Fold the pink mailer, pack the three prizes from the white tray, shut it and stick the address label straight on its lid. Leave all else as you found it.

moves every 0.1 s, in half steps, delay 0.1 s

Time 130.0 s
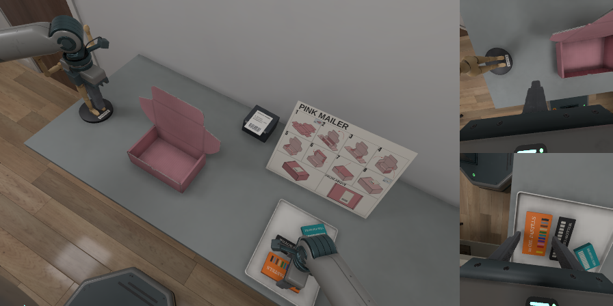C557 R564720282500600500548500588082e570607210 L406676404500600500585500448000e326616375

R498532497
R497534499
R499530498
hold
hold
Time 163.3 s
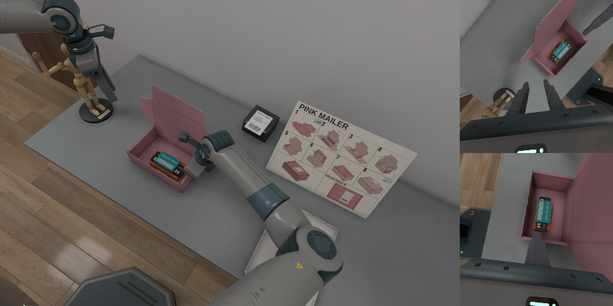C557 R481703360464591521552500586000e547628273 L421661406521598498521493403040e327595379

L571438500508588477500
L582442496508586477500
L605450492507578480500
L627464486506566485500
L638480481504550491500
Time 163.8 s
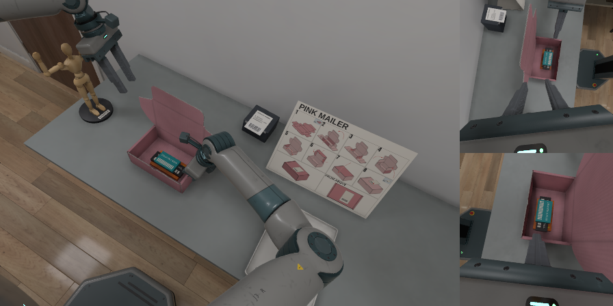C557 R481703360464591521552500586000e547628272 L438651406530594487466498406048e339594383

L634490478503536496503
L615496480501524497500
L591496483502516499500e600494506
L559496488502510499500e568492503
R499498498 L535496492e544498501
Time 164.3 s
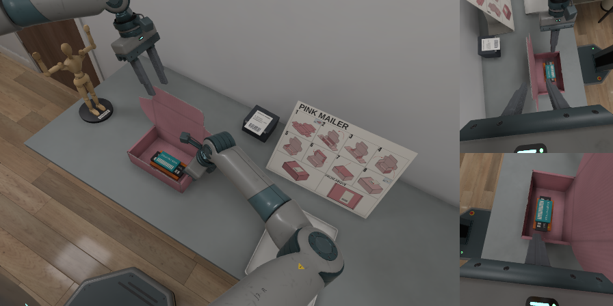C557 R481703360464591521552500586000e547628272 L459651403529594482450499413051e358595385

Le522502499
hold
hold
L499498498500500500500
L499498498
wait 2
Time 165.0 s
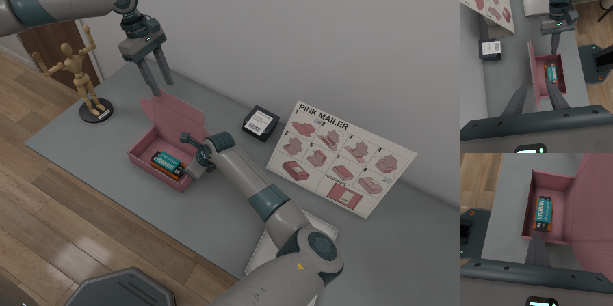C557 R481703360464591521552500586000e547628272 L462650403529594482448500414051e363594385

hold
hold
R497498499 L500496496
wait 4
Re495516498
Re488534491
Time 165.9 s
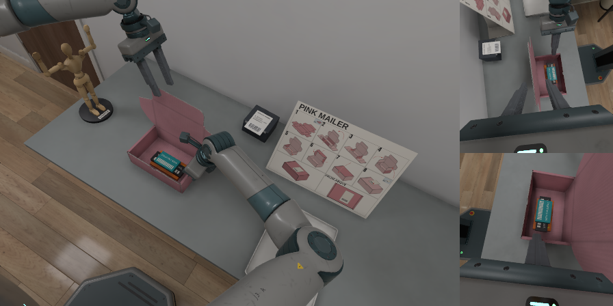C557 R481703360464591521552500586000e547628273 L462650403529594482448500414051e363594385

R498498497e481550486
Re475558484
Re472560483
hold
hold
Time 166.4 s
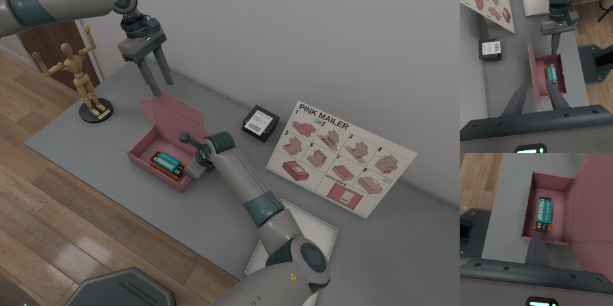C557 R481703360464591521552501586000e544636270 L462650403529594482448500414051e363594385

hold
hold
hold
R500512500 L504512507497500502500
R502524503 L506528515493498504500
R502532503 L505550513
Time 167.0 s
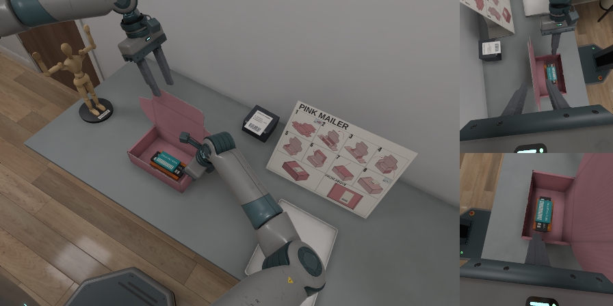C557 R481704360464591521552500586000e542640269 L462651403529594482449499414051e364595385

R501530502 L504564507497500502490
R500524500 L500564500
R499516498502500499500 L498554497500500500465e510522497
L498532497e508512498
R501508497
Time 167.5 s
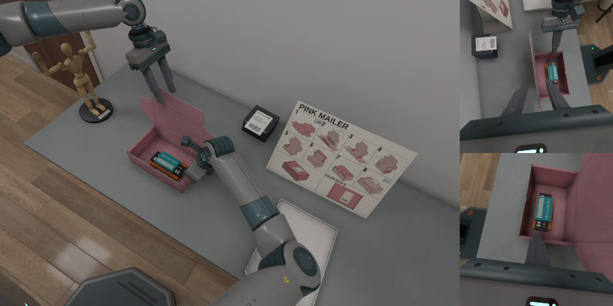C557 R481709361464591522552500586000e541641269 L463662405527594479449496414051e366600384

L499506498
hold
hold
L499498498500500500484
hold
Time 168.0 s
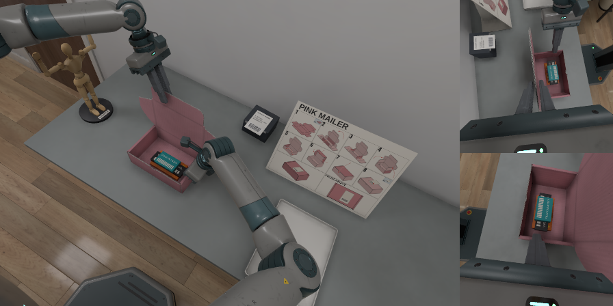C557 R481709361464591522552500586000e541641269 L463664405527594479449496414016e366600384

L499498498502500499500
L498498497510500494500
L496500493523498487500
L491502489540498478500
L489504483556498469500
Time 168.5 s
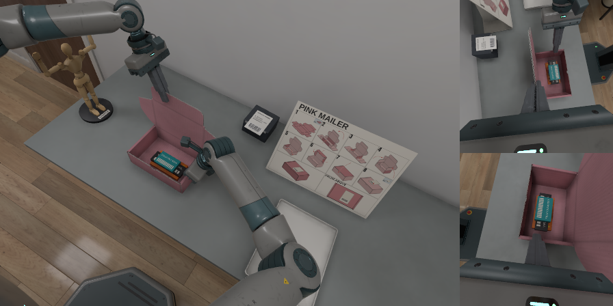C557 R481709361464591522552500586000e541641269 L463664404530594483448501414002e363601384

L488506482566498463500e380516486
L487510480567500460500e391526481
L488512479567500460500
L490514478565500461500
L493514479564502462500
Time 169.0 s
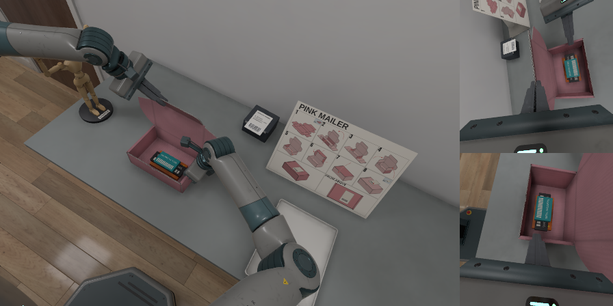C557 R481709361464590522552500586000e541642269 L460665401554581525457551426002e338608380

L497516481562502463500
L497516483560504464500
L498516485558502465500
L499516487557502466500
L499516489557500466500
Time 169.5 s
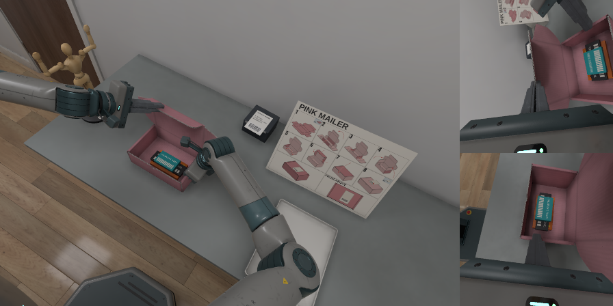C557 R481709361464591522552500586000e541642269 L459668399571548552474586456002e326629369

L503516496555500467500e483618420
L506518503555498467500e497608424
L509518511553498468500e510602428
L512518518551498469500e525600429
L516520525550496470500e542590440
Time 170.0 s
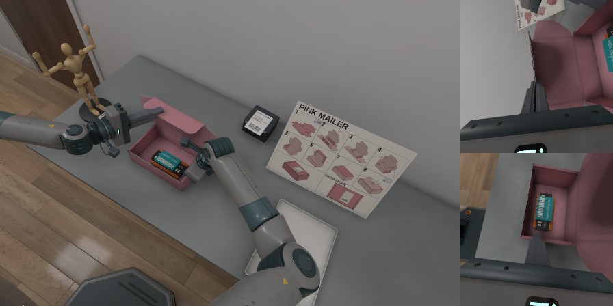C557 R481709361464591523552499585000e541642269 L460671399578510562495599491002e324649355

L516520525544496473500e552570457
L513518520537496477500e555546479
L510512510528498484500e544526494
Le530512500
L500498496495496503500e501506493
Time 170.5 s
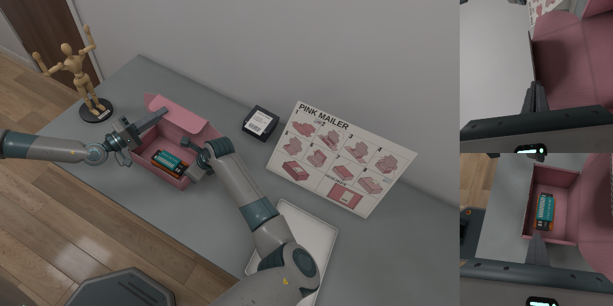C557 R481709361464591522552499586000e541642269 L462675404577481560511598517002e332658350

L493490488477496513500e474494494
L488482479463496520518e461476508
R497506495 L485478474456498524500e465446536
L487474473455498525500e474424556
L488478470452500529515
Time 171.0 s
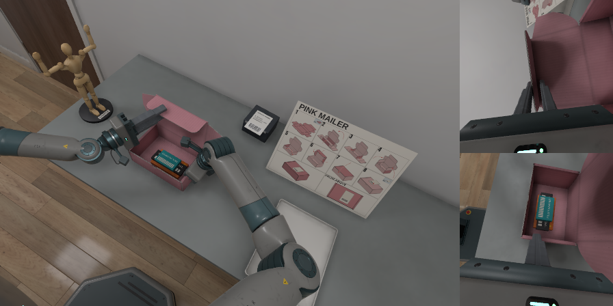C557 R481709361464591522552499586000e541642269 L461673402577497563502600503020e327654352

L489480472449502531500
L490478474446502535500
L488474475443502537500
R500490496 L479456466441502537500
R500464496498500501510 L460434453438502537500
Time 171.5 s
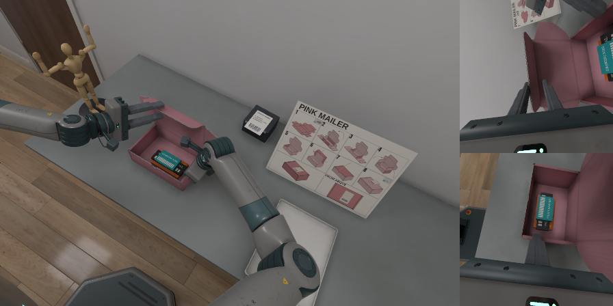C557 R481709361464591522552499586000e541641269 L458668398573537557480592465035e325630368

R510432497499500498500 L437434462439502538500
R526404502498500497500 L418452488439502538500
R540392503497498495512 L406476520441502537500
R553388505497498495500 L398492547440500536500
R564388508494500494511 L397498562439498534500e475424505
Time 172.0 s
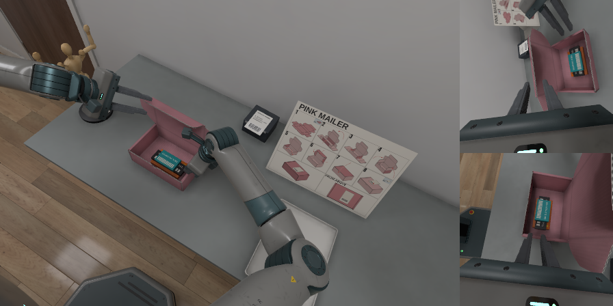C557 R485695361466592521551500586022e546633270 L445659395559573534460564434035e319604375

R571388513494500494500 L408510574437498535500e506456510
R579390518493500492500 L426522580435498536500
R580406533494500494500 L456536582437500535500
R580434554494500497500 L490548581443500529500
R571466566493500499500 L517550571453502526500
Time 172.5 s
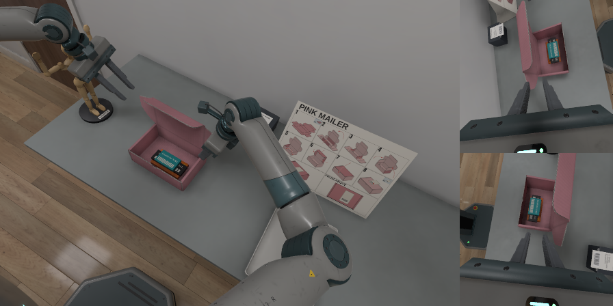C557 R499675365470594518552500586033e550620275 L430664412539592500450521416035e328599379

R558488566494500501503 L525546557463500520500
R540498551 L521534538476500515500
R524498530 L512520521487500510500
R511498512
L501502502
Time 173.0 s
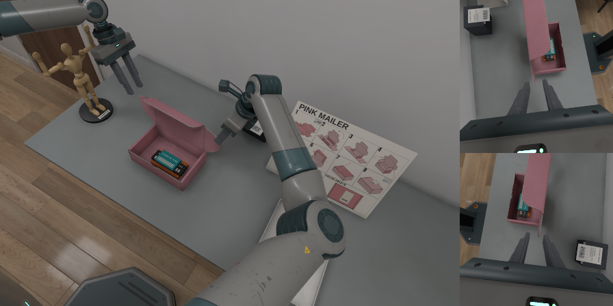C557 R509673376469594514551504586036e546617282 L433672422528594480449497414035e345601383

hold
R500500500500500500500
hold
hold
hold
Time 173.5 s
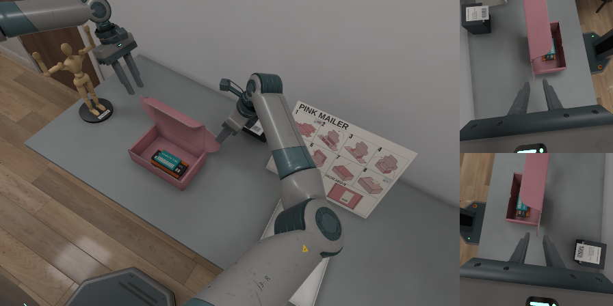C557 R509673377469594514551504586036e545616283 L433672422527594479449496414035e347601383

R498514508 L508516502
R492534518 L516536507
R485558522 L524558503
R479570521 L525568495
R480564513 L521562488
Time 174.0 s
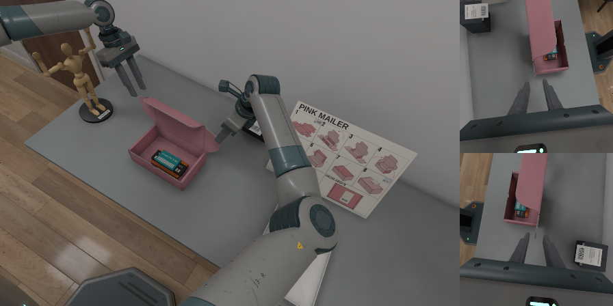C557 R508677379469594514551504586036e543618285 L435677423527594479449496414035e351604383

R485550506502502499479 L516548487502500499480e527524499
R489528501 L510528490
R495514498
hold
R499500498500500500485 L500500496500500500485
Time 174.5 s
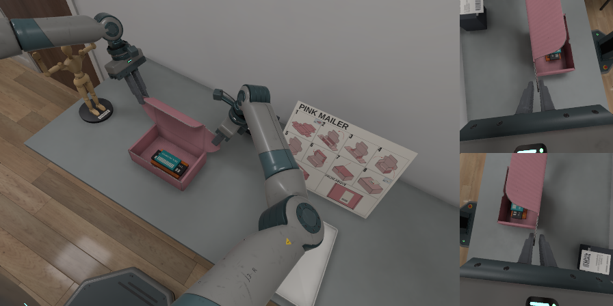C557 R505687381469594515552504585015e539623287 L438686422528594479449496414015e354608383

hold
R498500497500502500500 L500498496500498500500
R497500495502512499500 L498498492500488500500
R494498490502526499500 L495498487501474502500
R486498483501552497500 L492498477501450502500
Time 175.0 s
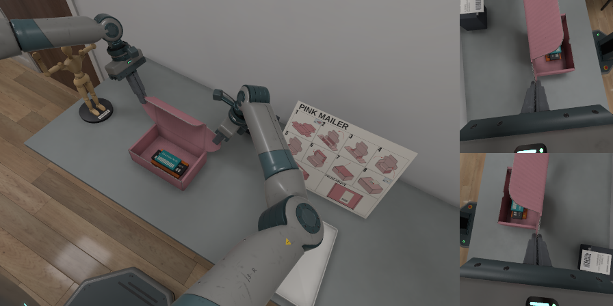C557 R505687381469594515554504584002e540623285 L438686421528594481451496413002e351608383

R477498476501574497500 L490498466501426502500
R468498472501588497500e506546462 L492498461501412502500e429490491
R465498474501594497500e492552473 L495498457501406502500e441490492
R462500477499598498500 L500498454501404502500e460508490
R462500485499598498500 L506498453499402503500e480544484
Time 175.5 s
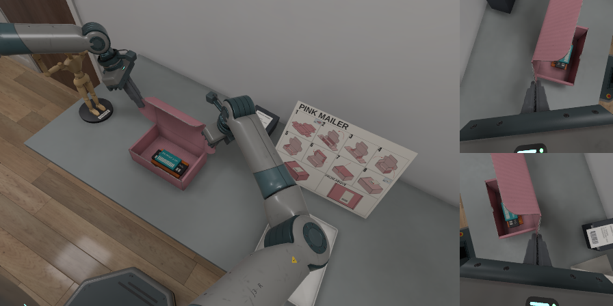C557 R501686377481594528585502552002e542629278 L437686416533594496494498400002e339607381

R459500488499602498500 L511498455499400503500e499576478
R456500495499606498500 L519498455501396502500e525598475
R454500500499608498500 L523500460500392500500e548592480
R455500505501606497500e419526564 L528500464500394500500
R460502506503596498500e419520561 L526500469501404497500
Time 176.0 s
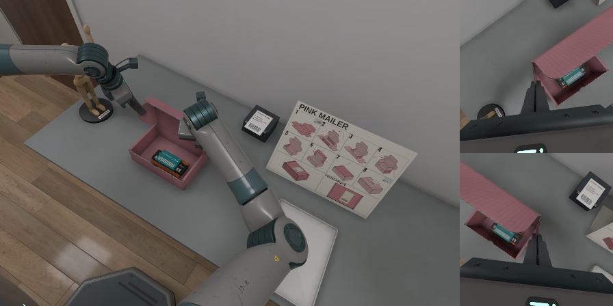C557 R493686376507594532597500478002e531639284 L439686407525594522565500424002e340622376

R465504503507578496500 L522502474506422494500
R470508496517556493500 L513508474514444488500
R474516482527534487500 L500514470524466482500
R476524470538514479500 L489524467535484476500
R478534460548502471500 L479534462548498471500
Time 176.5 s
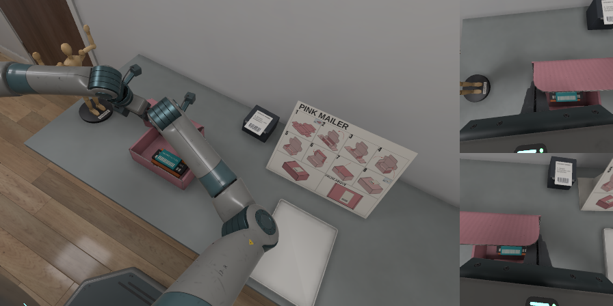C557 R487688376527590535578501438002e522645287 L442688402519590540591499460002e343631373

R477544455556494464500 L473542460558506468500
R480550456557490462500 L471548461560510469500
R484548459552490462500 L475546463557512471500
R488540466542490468500 L480540472547512478500e445556439
R493532474528490476500 L486530478534510488500e463536459
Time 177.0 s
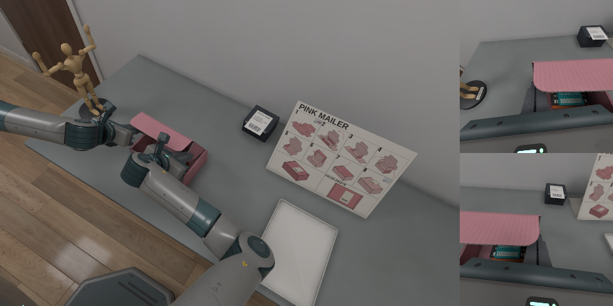C557 R483696369543562565582504443002e522657273 L437696396538562568589496454002e327645360

R496518484517494486500 L491516489522508495500
L494508494512508500514
L496502497506508503500
L494496494503508505500
L487486484503508505500
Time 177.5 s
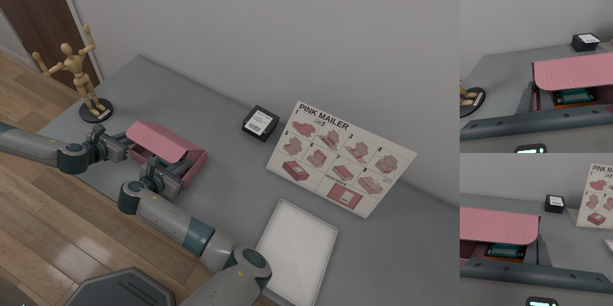C557 R482699367546551573584502446002e521660270 L436699395544551574586499449016e324647357

L479476470503508505500
L469466456504510507500
L460460453505516513504
L452454463509530525500e442432516
L453448478511544537505
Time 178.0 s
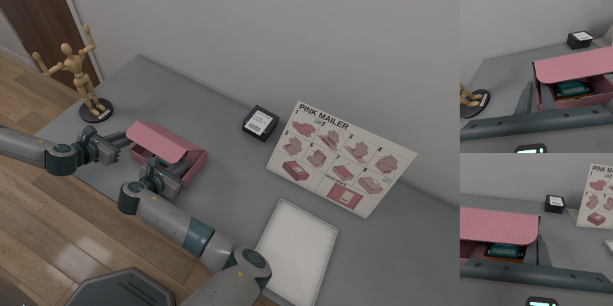C557 R482699367546551573584502446002e521660270 L430694388547552571582505442020e316641357

L463444491508552548500
L475440496503554558505
L490438499497552564500
L500434500492548568506
L509434500490546569500
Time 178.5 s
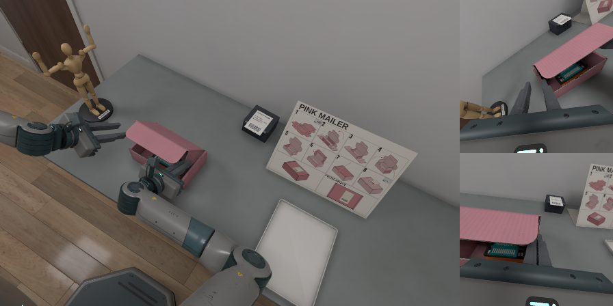C557 R482699366546551573584502446002e521660270 L424684387549564559556529422030e310624364

L516436496490548569507
L530442492492550568500e603406571
L547452485495554565507e624414566
L574466477496560559500
L594480468499564551507
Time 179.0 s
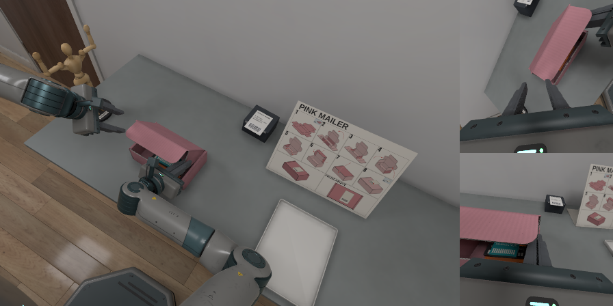C557 R482699366546551573584502446002e521660270 L428674387531585542511541409050e325605377

L606492464499564544500
L603498463500560537504
L589502467500550530500
L570502473500538521500
L545500482500524512500
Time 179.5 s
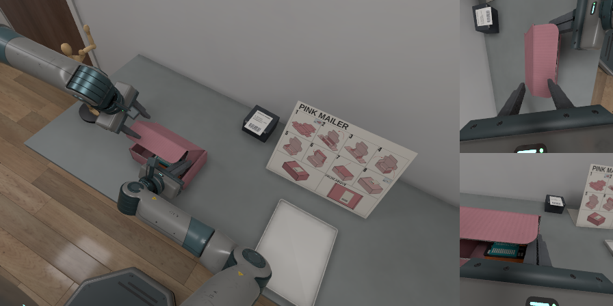C557 R482699366546551573584502446002e521660270 L447672381519593531463536415061e353597385

hold
L509498495501506502500
hold
hold
hold
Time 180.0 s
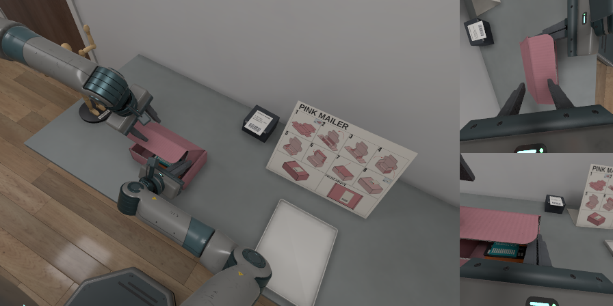C557 R482699366546551573584502446002e521660270 L452672379518594529452534419061e361596385

hold
L504512503
L507528505
L506538503
R501500497498498501514 L503538501
R504500500497496499500 L498526497
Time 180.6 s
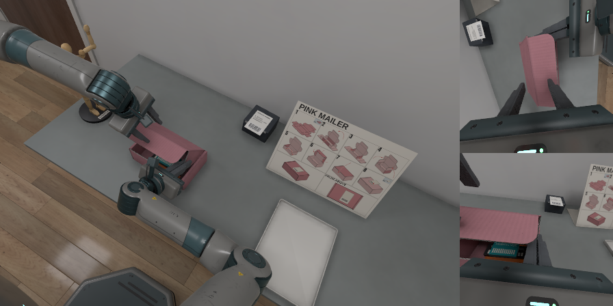C557 R482699366546551573584502446002e521660270 L453676380518594529451534419061e361599385

R506498499496494497500
R503488489497492495500
R494480476496490493500
R484470459496488493500
R479466445496490493500
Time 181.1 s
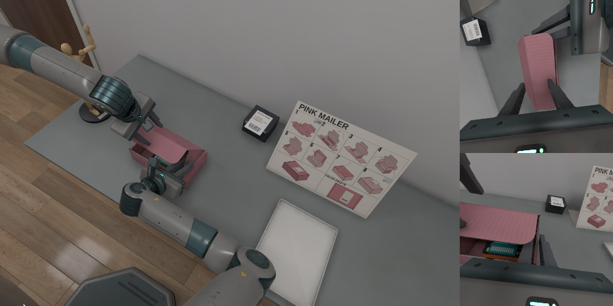C557 R482698365544552573586499449016e523659269 L453679380518594529451534419061e361601384

R483472436501498497500
R492488440506508503496
R516514471507510505500e504514475
R539538504506508503488e510504481
R535558522e505504488
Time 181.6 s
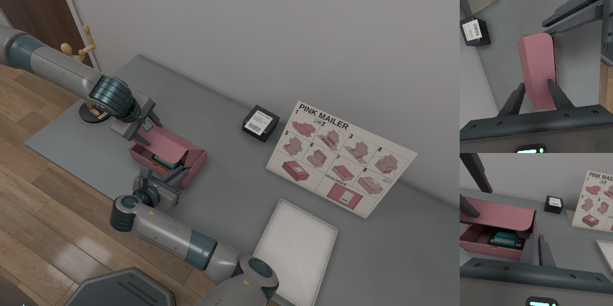C557 R480695355544551574587499450012e525661264 L453679380518594529451534419061e361601384

R519570522e492512493 L502500499
R501566511e484516495 L502504499e505498502
R494554506 L502508499
R496534500 L502518499
L502528499
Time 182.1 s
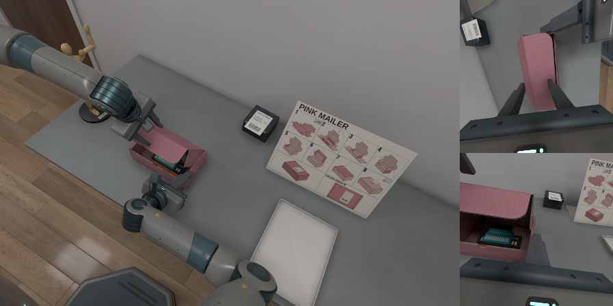C557 R484707359545550574586500448000e523663262 L453680380518594529451534420061e362601384

L500538500
L501544502
L501550502
L501554502
L501556502
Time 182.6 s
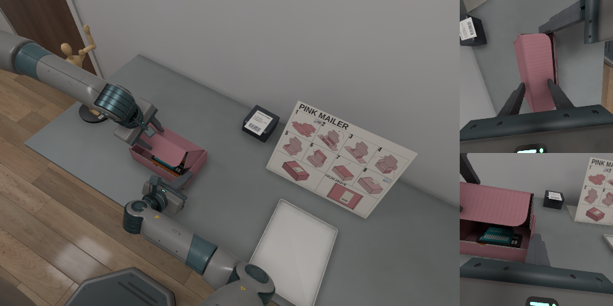C557 R484708359545549575585500448000e523663262 L454688380518594529451534419061e362606383

L502558503
L502556503
L502552503
L501546502
L498542497500500500497
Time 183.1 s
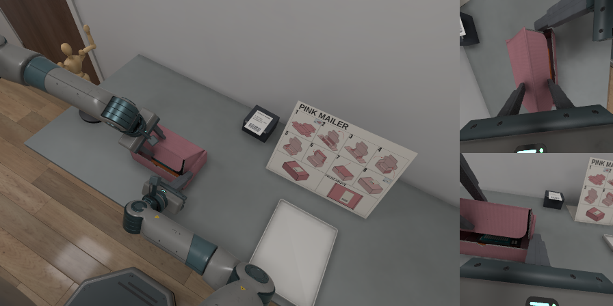C557 R484708359545549575586500448000e523663262 L454697380518594529451534419061e363611382

L494536494497500502509
L491530489491498505500
L490526485482498512500e516496500
L490524485470498519500
L490520485461500524500
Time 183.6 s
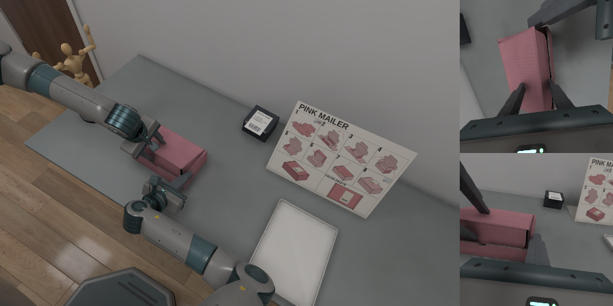C557 R484708359545549575586501448000e523663262 L453704379516595526451530418061e364614381

L490520485457500526500
L491520484457500526500
L491522484461498524500
L495520487469498517500
L497516490
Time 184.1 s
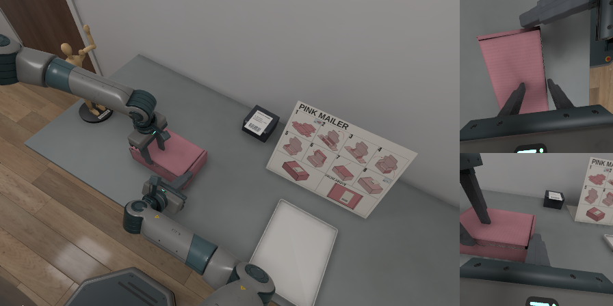C557 R484708359545549575586501448000e523663262 L451708377499600500448500414061e371613381

L498510492490500506500
hold
hold
hold
hold
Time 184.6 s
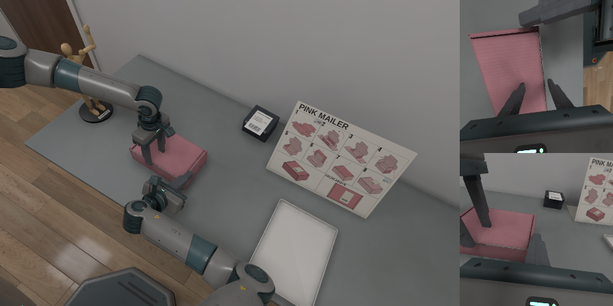C557 R484708359545549575586501448000e523663262 L451709376495600492449491414061e374614380

R498484497 L497482495505500497500
R502458499495498498510 L501456497511494491500
R516426512494492485507e529464527 L508430510517474489500
R533406527492484470500e543440540 L515414524519450485500e473458513
R556422540489474451506e554426543 L520418532519432485500e481464511
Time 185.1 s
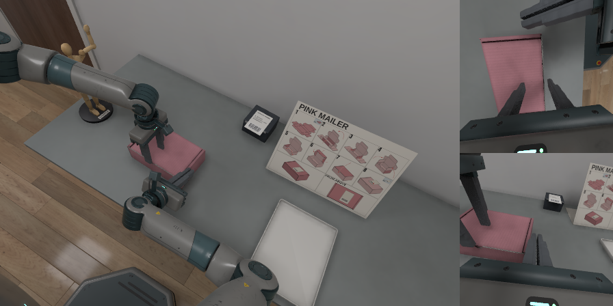C557 R486700361545548575587494451004e527659265 L452701377501600499459500409060e370610382

R572448551485466440511e558420539 L524428539516422484482e488472507
R581470560483462432500e558418534 L527436540514420483500e496480505
R583480564483460427505e553418530 L527442540512420484460
R583484564483460427500e550418527 L521450534509432488460
R582484564483460427505e546420525 L515460526508446489460
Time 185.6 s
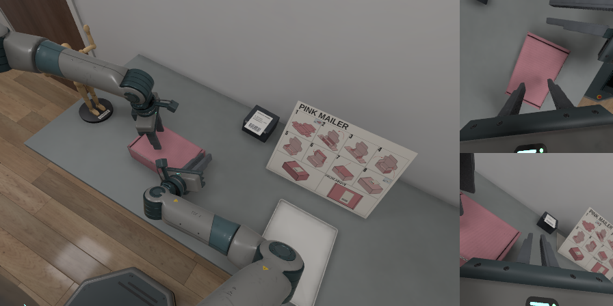C557 R500693372545536582584451476020e537643272 L457689385508599511510511401060e368606383

R584486565483460427500e542420522 L509476516505466493500
R587490566483460427505e537424521 L504488507503482496460
R589494570483460427500e532424521 L501494502502494499480
R593500572483460427500e526430522
R600508577482460430500e516438525 L499498498500500500500
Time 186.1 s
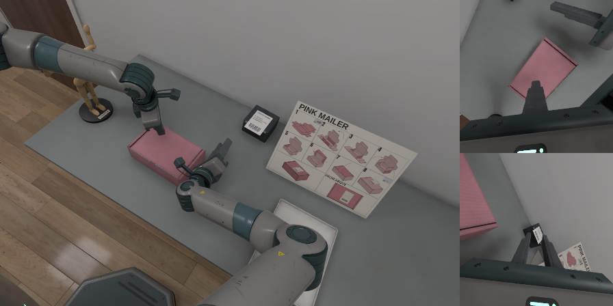C557 R516691385538526589556417501030e544631275 L458686387509599515525512404000e368605383

R604518580484462434500e505452529
R603526578484468442500e493470529 L499498498
R594534571487474452503e481488531
R578532557489480463500
R559526545492484473500
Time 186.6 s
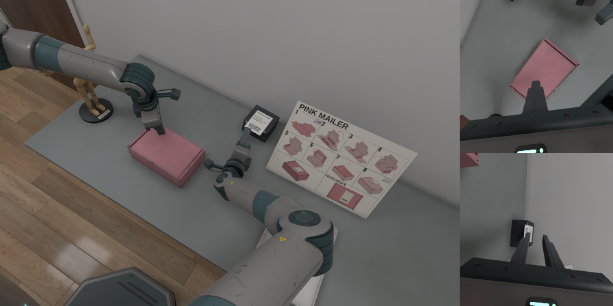C557 R537697401526522594514403519033e544623281 L458686387509599515525512404000e368605383

R539516529
R521510513497496490500
hold
hold
R499498498500500500500
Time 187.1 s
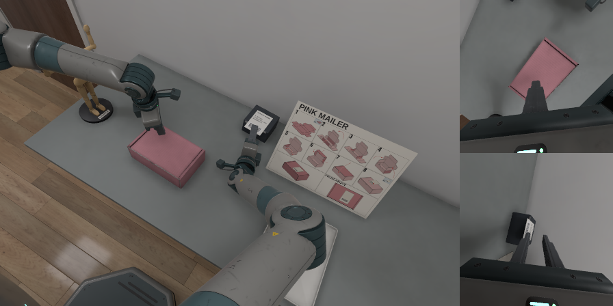C557 R542699405524522595505403522033e542624283 L458686387509599515525512404000e368605383

hold
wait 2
R500514504502498499500
R503530510504496500497
R503544514508496498500
R505548513510498497500
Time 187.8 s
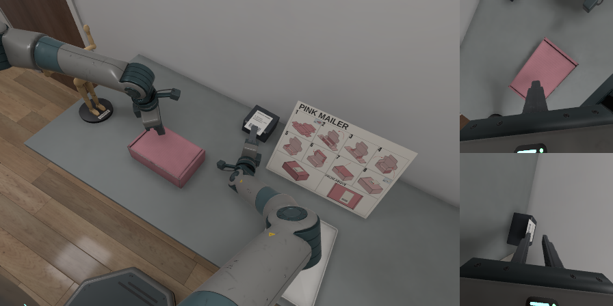C557 R542702406523521595505402521030e541626283 L458686387509599515525512404000e368605383

R503540519508500498500
R505530525
R505520534
R508512539
R509506536500500500497
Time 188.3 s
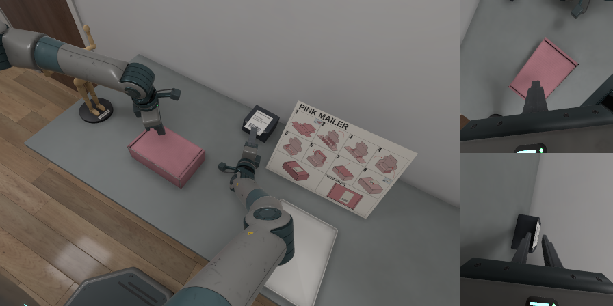C557 R544709411522517596504401516030e531636286 L458686387509599515525512404000e368605383

R508504530
hold
hold
R498496501
R499496498500502500493
